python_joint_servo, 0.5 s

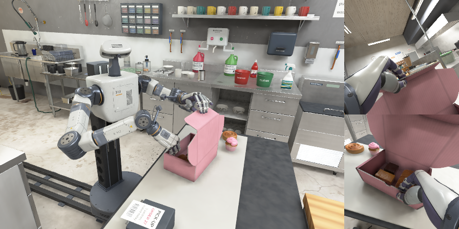R joints 65 40 -53 101 67 -68 47, 603 -91 941, -9 43 -90, 98 22 0, 1, tips 15 39 125, 20 55 126, 4 54 126, -13 52 122, -27 51 109. L joints 70 21 -57 103 -4 -58 71, 687 -14 1134, 80 -33 -51, -53 1 -85, 1, tips 14 -35 124, 19 -51 125, 5 -52 126, -13 -51 122, -29 -88 110. Torso joints 601. Camera 1129 -775 1484, -57 72 -39, 77 63 3
right.servo_j([1.126, 0.698, -0.930, 1.755, 1.171, -1.190, 0.827])
right.gripper.move(0.001)
right.move_thumb(0.015, 0.039, 0.125)
right.move_index(0.020, 0.055, 0.126)
right.move_middle(0.004, 0.054, 0.126)
right.move_ring(-0.013, 0.052, 0.122)
right.move_little(-0.027, 0.051, 0.109)
left.servo_j([1.217, 0.374, -1.003, 1.796, -0.065, -1.007, 1.235])
left.gripper.move(0.001)
left.move_thumb(0.014, -0.035, 0.124)
left.move_index(0.019, -0.051, 0.125)
left.move_middle(0.005, -0.052, 0.126)
left.move_ring(-0.013, -0.051, 0.122)
left.move_little(-0.029, -0.088, 0.110)
torso.move(0.601)

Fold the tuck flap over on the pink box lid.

right.servo_j([1.127, 0.698, -0.930, 1.755, 1.172, -1.192, 0.828])
right.gripper.move(0.057)
right.move_thumb(0.015, 0.010, 0.125)
right.move_index(0.020, 0.083, 0.125)
right.move_middle(0.004, 0.081, 0.125)
right.move_ring(-0.012, 0.084, 0.121)
right.move_little(-0.028, 0.085, 0.110)
left.servo_j([1.217, 0.374, -1.003, 1.795, -0.064, -1.007, 1.235])
left.gripper.move(0.058)
left.move_thumb(0.015, -0.010, 0.124)
left.move_index(0.020, -0.085, 0.124)
left.move_middle(0.005, -0.081, 0.125)
left.move_ring(-0.013, -0.082, 0.122)
left.move_little(-0.028, -0.101, 0.104)
